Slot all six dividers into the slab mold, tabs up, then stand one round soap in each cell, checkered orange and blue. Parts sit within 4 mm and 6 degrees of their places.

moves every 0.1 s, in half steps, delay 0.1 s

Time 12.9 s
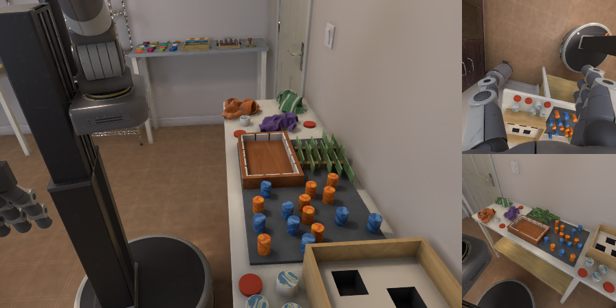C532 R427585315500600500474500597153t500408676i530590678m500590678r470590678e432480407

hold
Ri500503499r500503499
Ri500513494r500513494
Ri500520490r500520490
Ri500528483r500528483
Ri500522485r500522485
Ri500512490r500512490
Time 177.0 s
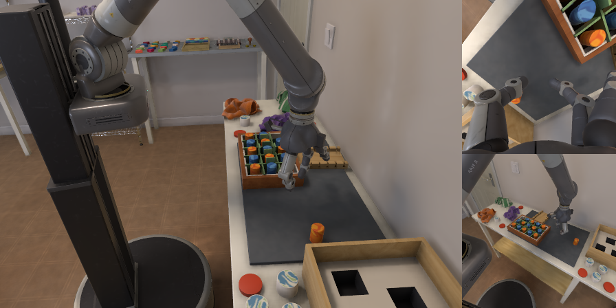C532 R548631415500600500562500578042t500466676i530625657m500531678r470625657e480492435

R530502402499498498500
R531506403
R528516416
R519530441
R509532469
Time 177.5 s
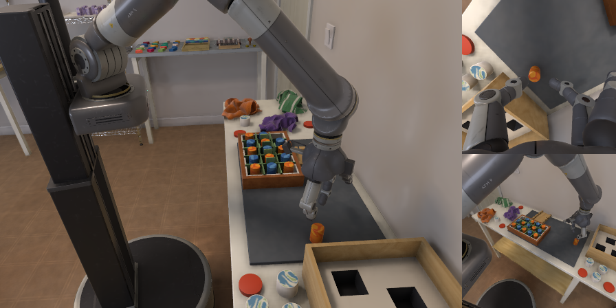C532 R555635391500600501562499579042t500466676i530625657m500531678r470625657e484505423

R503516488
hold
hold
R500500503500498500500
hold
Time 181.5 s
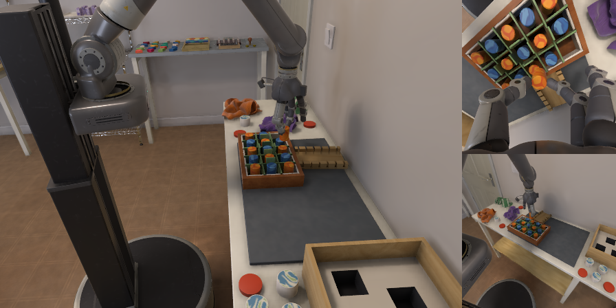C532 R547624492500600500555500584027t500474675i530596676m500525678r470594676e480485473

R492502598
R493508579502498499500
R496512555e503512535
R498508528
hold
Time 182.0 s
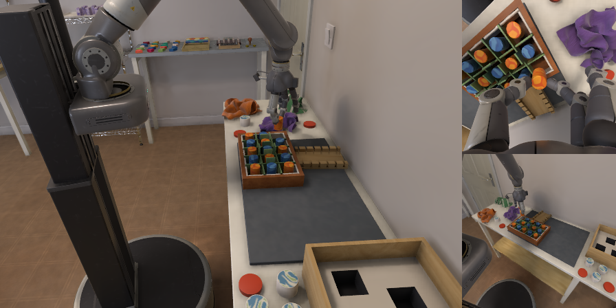C532 R546626511500600500554500584027t500474675i530596676m500525678r470594676e480487484

hold
R499500498
R500506500
R499530498
R498556494500502500500
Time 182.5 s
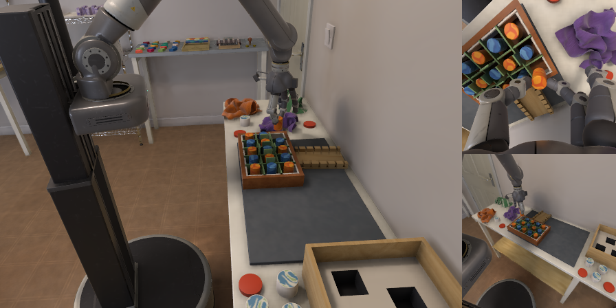C532 R545629511501600500554499584027t500474675i530596676m500525678r470594676e481489484

R499558496
R499546498
R499528498
R500516500t500505498m500492498
R500508500t500502499m500497499
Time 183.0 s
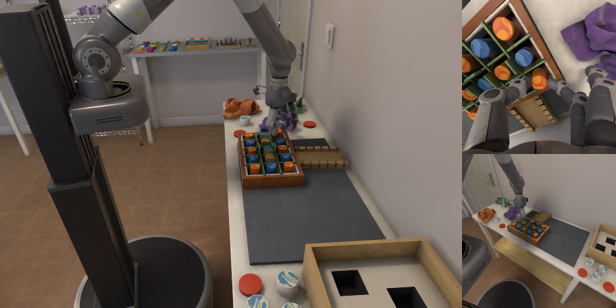C532 R545640510501600500555499584027t500474675i530596676m500525678r470594676e486495486

R500504500t500499500m500501500
Rt500498500m500502500
Rt500497500m500503500
Rm500502500
Rt500497500i500505497m500501500r500506498
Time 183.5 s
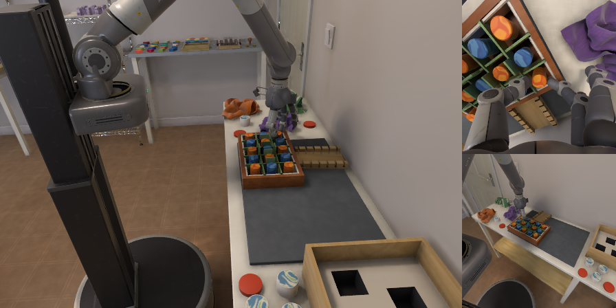C532 R545641510501600500555499584034t500472675i530596676m500528678r470594676e487495486

Ri500516491r500518491
R499486498i500520487r500520489
R499460498i500516490r500518489
R499434498498498501500t500491500i500514489m500508500r500513490
R501414494498496501500t500483500i500510492m500517500r500510492
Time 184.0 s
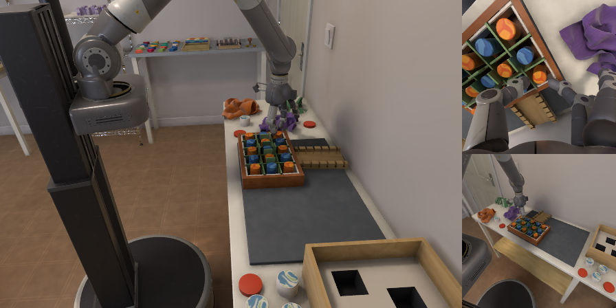C532 R545632510501600500554500584038t500468676i530617663m500530678r470618663e483490484

R503408480500492500500
R504414458500488500500t500489500i500504497r500504497
R506430436500484503500
R508448420500484503500
R511462423500486500500r500501499
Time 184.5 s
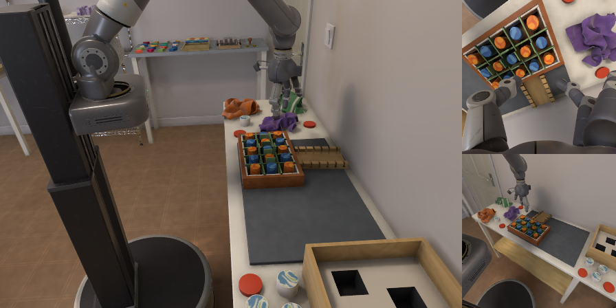C532 R547611497501600500543500590069t500453676i530625657m500545678r470623658e473479474

R507472438500490500500r500502498
R503482460
hold
R500500497498500501500
hold
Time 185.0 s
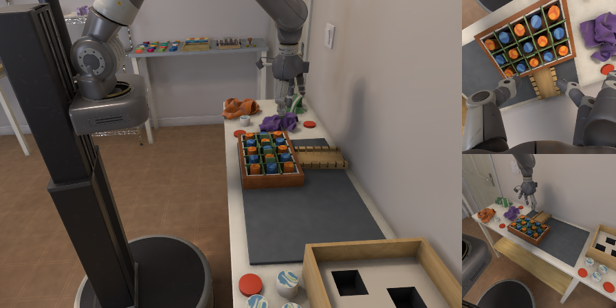C532 R548607487500600500539500592069t500453676i530625657m500545678r470623659e471477470

hold
Rr500503497
hold
hold
hold
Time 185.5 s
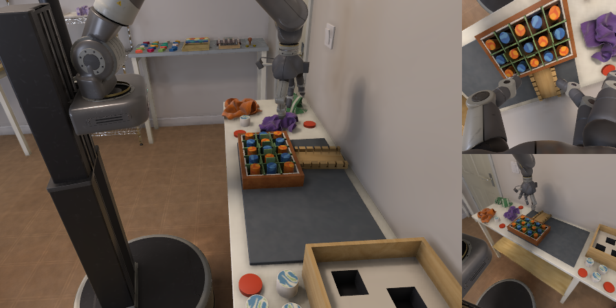C532 R548607487500600500539500592069t500453676i530625657m500545678r470622659e471477470

hold
hold
hold
hold
hold
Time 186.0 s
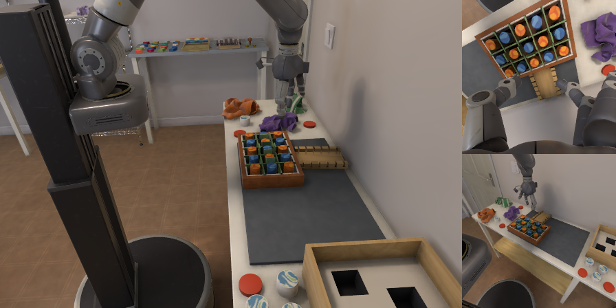C532 R548607487500600500539500592069t500453676i530625657m500545678r470622659e471477470

done
